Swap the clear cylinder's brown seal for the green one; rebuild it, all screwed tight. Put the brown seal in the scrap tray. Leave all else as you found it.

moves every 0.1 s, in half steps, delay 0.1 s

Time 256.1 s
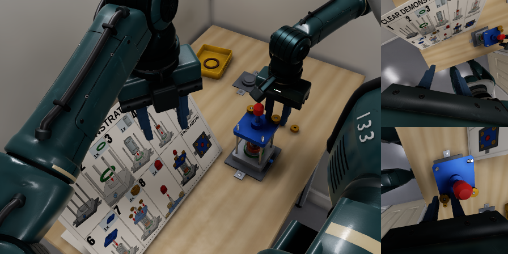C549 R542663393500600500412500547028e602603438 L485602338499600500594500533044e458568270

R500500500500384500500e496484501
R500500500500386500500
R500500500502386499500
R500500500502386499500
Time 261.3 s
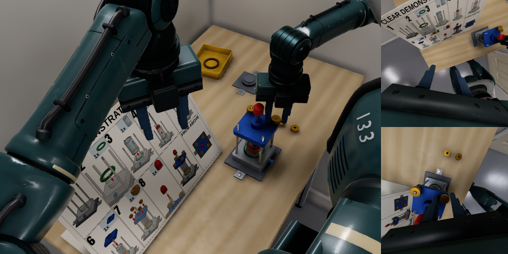C549 R542663393500600500600500501028e604612436 L485602338499600500594500533044e458568270

R500500500500384500500
R500500500500384500500
R500500500500386500500
R500500500502386499500e497486503
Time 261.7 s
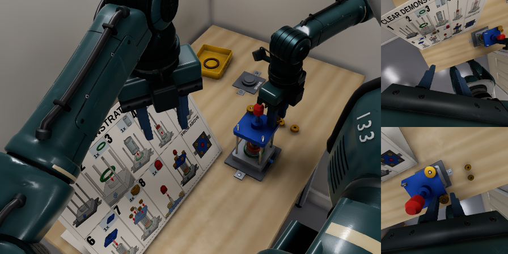C549 R542663393500600500554500584028e603608437 L485602338499600500594500533044e458568270

R500500500502384499500
R500498500499384498500
R500500500499386498500
R500500500502386499500e495482503
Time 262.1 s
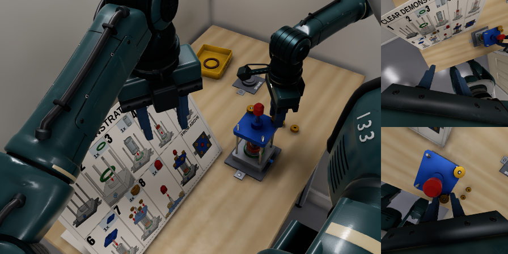C549 R542663393500600500470500595028e603606437 L485602338499600500594500533044e458568270

R500500500502384499500
R500500500500384500500
R500500500500386500500
R500500500500386500500
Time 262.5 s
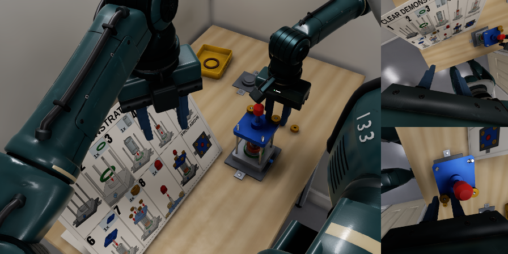C549 R542663393500600500412500547028e602603438 L485602338499600500594500533044e458568270

R500500500500384500500
R500500500502384499500e497482503
R500500500502386499500
R500498500500386500500
